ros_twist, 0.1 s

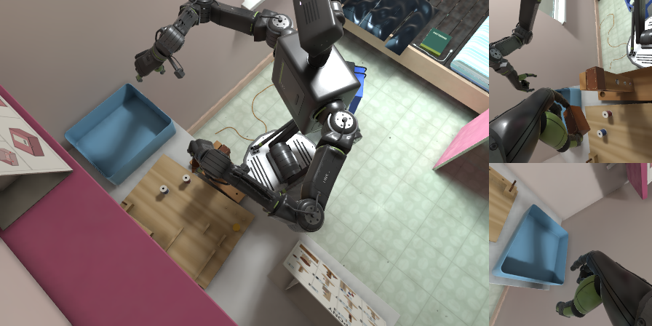R 537 -278 310, 1 -34 -94, 100 3 0, 46, tips 15 5 124, 14 89 126, 7 43 74, -10 40 66, -21 39 60. L 500 114 307, 47 -7 -88, 39 91 13, 32, tips 15 -16 124, 15 -81 125, 7 -45 63, -10 -42 56, -22 -42 51. Base. Camera 515 513 1261, -15 -33 -93, -91 41 1

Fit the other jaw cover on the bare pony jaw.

right_twist: {linear: {x: 0.000, y: 0.000, z: 0.000}, angular: {x: 0.00, y: 0.00, z: 0.00}}
right_gripper: {position: 0.046}
right_thumb: {thumb_x: 0.000, thumb_y: 0.000, thumb_z: 0.000}
right_index: {index_x: 0.000, index_y: 0.000, index_z: 0.000}
right_middle: {middle_x: 0.000, middle_y: 0.000, middle_z: 0.000}
right_ring: {ring_x: 0.000, ring_y: 0.000, ring_z: 0.000}
right_little: {little_x: 0.000, little_y: 0.000, little_z: 0.000}
left_twist: {linear: {x: -0.124, y: -0.044, z: 0.045}, angular: {x: -0.03, y: 0.11, z: -0.71}}
left_gripper: {position: 0.017}
left_thumb: {thumb_x: 0.000, thumb_y: 0.000, thumb_z: 0.000}
left_index: {index_x: 0.000, index_y: 0.000, index_z: 0.000}
left_middle: {middle_x: 0.000, middle_y: 0.000, middle_z: 0.000}
left_ring: {ring_x: 0.000, ring_y: 0.000, ring_z: 0.000}
left_little: {little_x: 0.000, little_y: 0.000, little_z: 0.000}
cmd_vel: {linear: {x: 0.000, y: 0.000}, angular: {z: 0.00}}
